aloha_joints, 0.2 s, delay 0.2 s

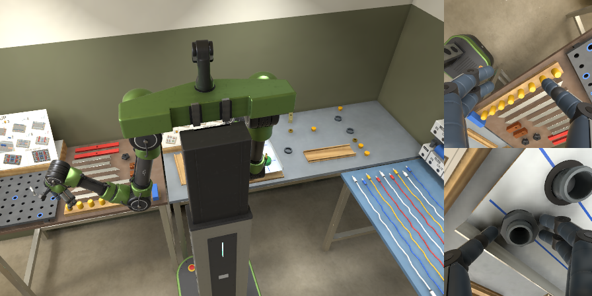R joints 2 2 100 31 -77 128, 522 -180 76, 0 -1 -100, -65 -76 1, 55, tips 0 -36 145, 12 37 147, -12 36 147. L joints 86 8 126 24 -100 153, 152 635 261, 0 0 -100, 67 74 0, 64, tips 0 41 145, 12 -40 146, -12 -40 146. Torso joints 718. Base. Camera -907 151 1423, 72 -15 -68, -23 -97 -2
[1.507, 0.140, 2.201, 0.417, -1.746, 2.669, 0.51, 0.000, 0.041, 0.145, 0.012, -0.040, 0.146, -0.012, -0.040, 0.146, 0.031, 0.040, 1.737, 0.538, -1.335, 2.232, 0.43, 0.000, -0.036, 0.145, 0.012, 0.037, 0.147, -0.012, 0.036, 0.147, 0.718, 0.000, 0.000, 0.000]

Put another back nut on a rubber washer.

[1.509, 0.141, 2.201, 0.418, -1.746, 2.668, 0.51, 0.000, 0.041, 0.145, 0.012, -0.040, 0.147, -0.012, -0.040, 0.146, 0.055, 0.076, 1.695, 0.637, -1.475, 2.004, 0.45, 0.000, -0.038, 0.145, 0.012, 0.036, 0.147, -0.012, 0.037, 0.147, 0.718, 0.000, 0.000, 0.000]
